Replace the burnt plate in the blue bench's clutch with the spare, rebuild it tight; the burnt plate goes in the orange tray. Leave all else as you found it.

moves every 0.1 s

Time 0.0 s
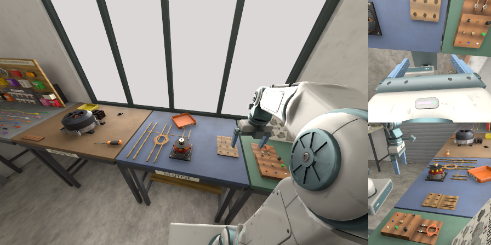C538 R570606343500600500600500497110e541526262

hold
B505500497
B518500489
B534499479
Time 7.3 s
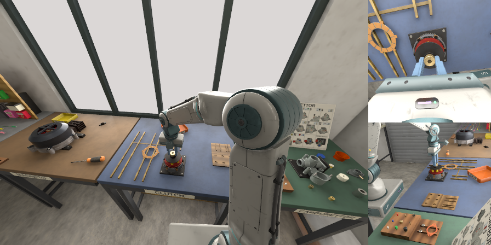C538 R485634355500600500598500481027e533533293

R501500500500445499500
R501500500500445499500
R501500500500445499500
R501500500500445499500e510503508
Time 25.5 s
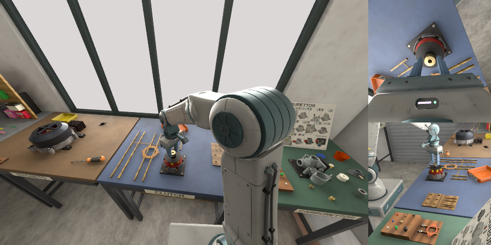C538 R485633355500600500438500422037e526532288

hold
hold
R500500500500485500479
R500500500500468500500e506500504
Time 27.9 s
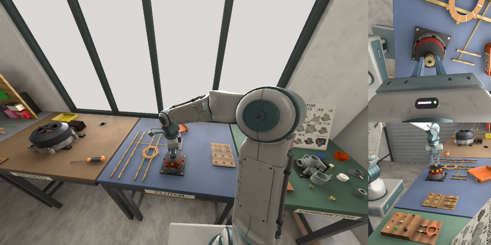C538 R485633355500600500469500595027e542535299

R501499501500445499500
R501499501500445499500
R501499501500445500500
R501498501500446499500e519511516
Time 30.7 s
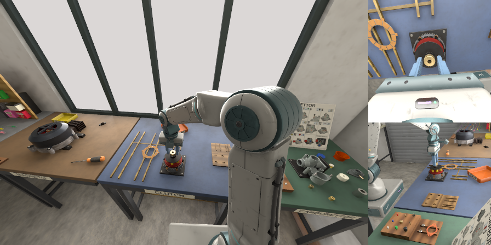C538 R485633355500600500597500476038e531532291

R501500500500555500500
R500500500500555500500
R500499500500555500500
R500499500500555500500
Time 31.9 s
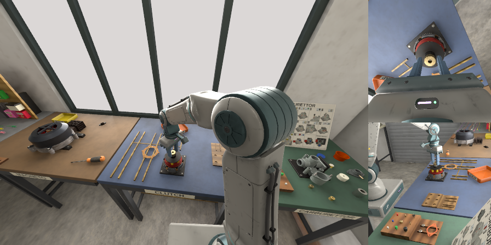C538 R485633355500600500437500422038e527532288

hold
R500500500500485500479
R500500500500468500500
R501500501500456500500
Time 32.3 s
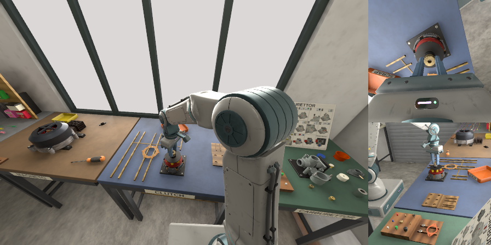C538 R485633355500600500457500410027e527532289

R501499500500449500500
R501499500500446500500
R500499500500445500500
R500499500500445500500
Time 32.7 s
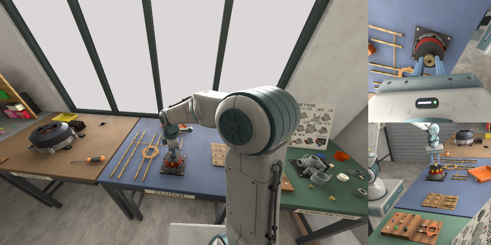C538 R485633355500600500524500403027e529532290

R500499500500445500500
R501499500500445500500
R501499500500445500500
R500500500500445500500
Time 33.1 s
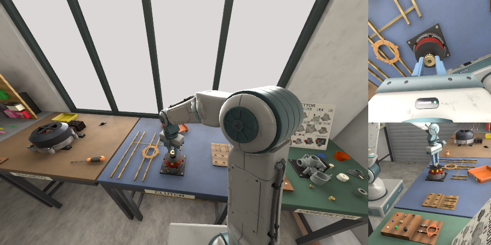C538 R485633355500600500592501461027e531532291

R500500500500445499500e508502507
R500500500500445499500
R501500500499445500500
R500500500499445500500
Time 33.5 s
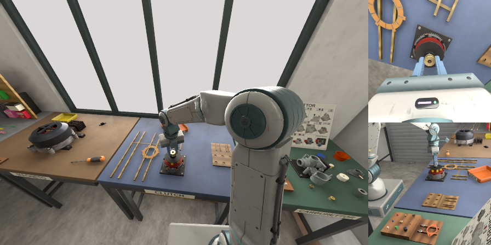C538 R485633355500600500591500542027e534533293

R500499501500445500500
R500499500500445500500
R501500500500445500500
R501500500500445500500
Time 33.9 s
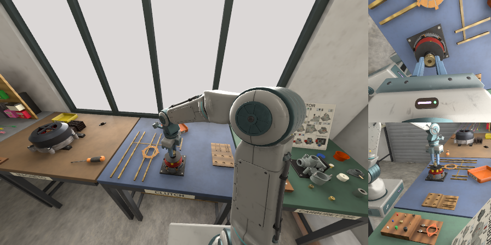C538 R485633355500600500540500592027e537534295

R500500500500445500500e512503509
R500500500500445499500
R500499500500445500500
R500499500500445500500
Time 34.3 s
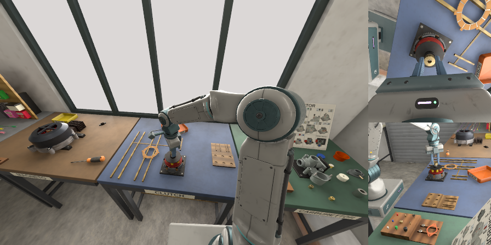C538 R485633355500600500450500586027e542535299

R501499500500445500500
R500499500500445500500e518509514
R500499500500446500500
R501499501500453500500
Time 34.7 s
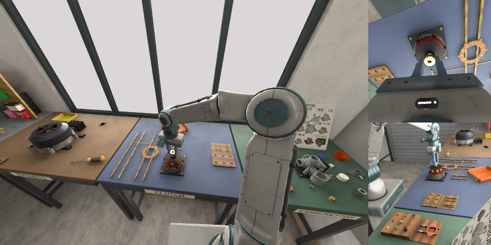C538 R485632355500600500405500531027e550539305

R500499500500463500500
R500499500500479500500
R500499500500492500500
hold
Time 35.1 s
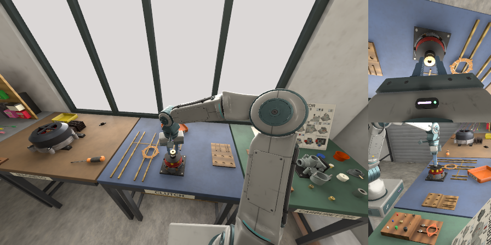C538 R485632355500600500401500486027e553541308

hold
R503495502500505500500
R507491507500512500500
R517493516500525500500
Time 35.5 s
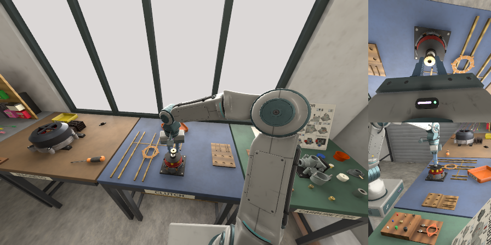C538 R487630356500600501400500494027e553540306

R526498525500538500500
R532499531500546500500
R533500532500549500500
R532504531500550500500
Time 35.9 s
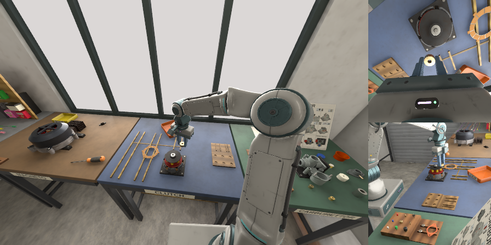C538 R500630369500600500417500556027e553539305

R529510529500550500500
R523522523501548500500
R516534515501544500500
R508542507500537500500
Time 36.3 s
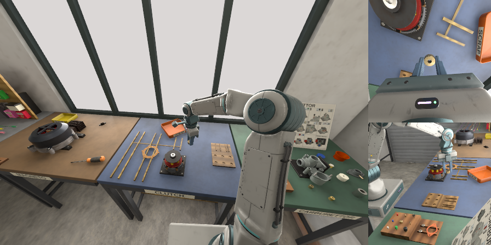C538 R510639379500600500474500597027e551542310

R502542502500530500500
R500535500500522500500
R500524499500515500500
R500515499500508500500
